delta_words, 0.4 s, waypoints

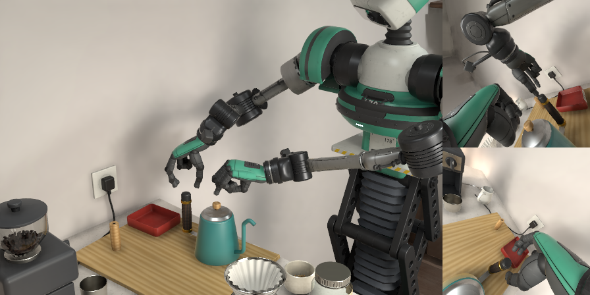R -103 617 1318, 0 100 -1, -97 0 24, 44, tips 15 18 125, 24 76 125, 6 76 125, -10 40 66, -21 39 59. L -16 613 1250, -64 76 4, 76 65 -5, 0, tips 21 -44 80, 17 -48 125, 6 -44 75, -10 -40 66, -22 -39 60. Base. Camera 811, 0 37 93, 100 1 0

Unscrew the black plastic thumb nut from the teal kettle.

R down 10 tipaway 0 close 3t500503500i500497500m500498500r500500500l500500500 L down 5 tipaway 0t500500500i500500500m500500501r500500501l500500500 B500500500
